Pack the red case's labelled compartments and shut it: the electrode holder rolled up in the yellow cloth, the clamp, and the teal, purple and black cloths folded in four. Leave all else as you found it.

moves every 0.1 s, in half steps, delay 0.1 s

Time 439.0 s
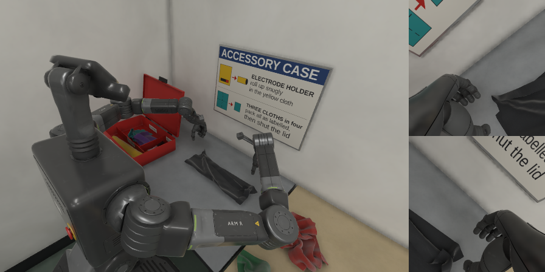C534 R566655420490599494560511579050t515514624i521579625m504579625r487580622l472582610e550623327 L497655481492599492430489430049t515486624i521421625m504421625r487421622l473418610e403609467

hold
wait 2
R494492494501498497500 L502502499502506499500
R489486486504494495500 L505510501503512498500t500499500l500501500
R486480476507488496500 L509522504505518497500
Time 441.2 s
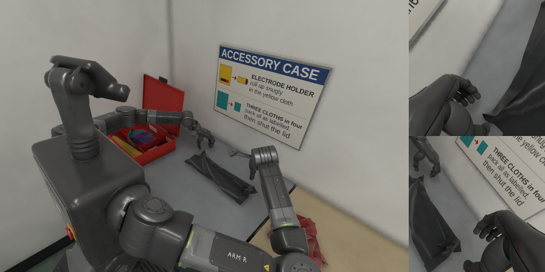C534 R555640399504599513528486595050t515514624i521579625m504579625r487580622l472582610e550619295 L508676486500600507402502479046t515484625i521423625m504423625r487422622l473420610e407620465

L497502499
L496508498
L496518498
L496524498
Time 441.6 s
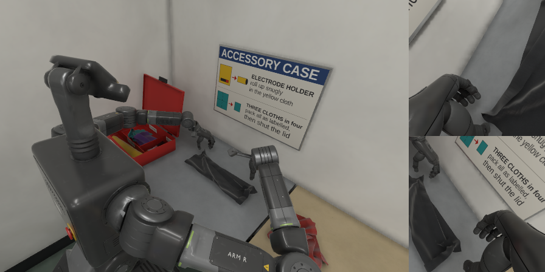C534 R555640399504599513528486595050t515514624i521579625m504579625r487580622l472582610e550619295 L508678486500600507402502479046t515484625i521423625m504423625r487422622l473420610e407621465

L497528499
L499526498501500497500
L499520498
L497512499
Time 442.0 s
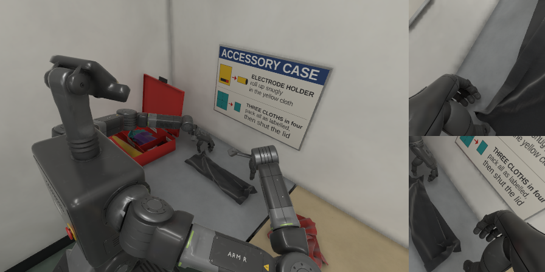C534 R555640399504599513528486595050t515514624i521579625m504579625r487580622l472582610e550619295 L508684485501600507402502479046t515484625i521423625m504423625r487422622l473420610e407624464

L497504499
L497500499
hold
L497498499
hold
Lt500499500i500501500r500503500l500503500
Lt500493499i500503500m500502500
Lt500498500i500502500l500500499
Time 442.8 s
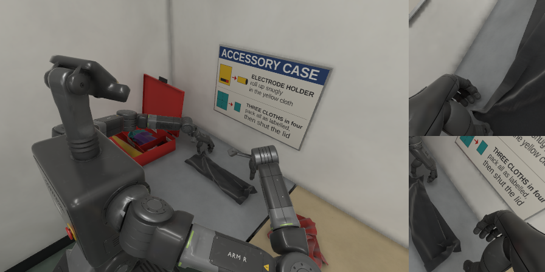C534 R555640399504599513528486595050t515514624i521579625m504579625r487580622l472582610e550619295 L508685485501600507402503479046t515484625i521423625m504423625r487423622l473421610e407625464

Lt500495500i500503500l500501500
Lt501489498i500506499m500504499l500501500
Lt500501500i500501500m500501500
Lt500502500r500503500l500504500
